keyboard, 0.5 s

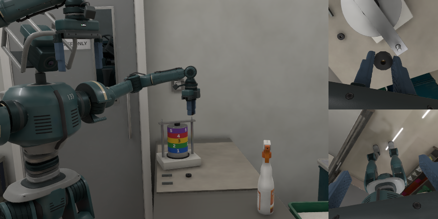R -230 29 866, 0 100 0, -64 0 -77, 110. L 130 312 1587, 0 100 0, 59 0 81, 28. Base. Camera 601, -1 18 98, 100 3 0

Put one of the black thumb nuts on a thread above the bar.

L> d3 f7 w24 q6 x5
